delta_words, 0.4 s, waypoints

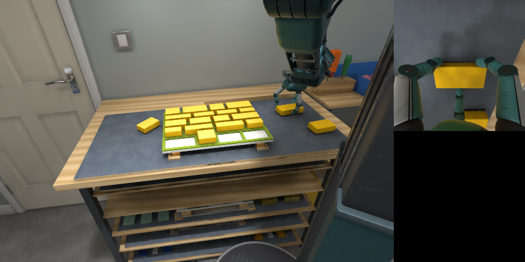R 396 482 899, -3 99 12, 95 6 -31, 76, tips 0 -47 153, 40 23 153, -40 23 153. Base. Camera 1404, -3 55 83, 100 5 0

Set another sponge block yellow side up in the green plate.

R up 1 tipaway 0 close 22t500507499i493496499m506497499
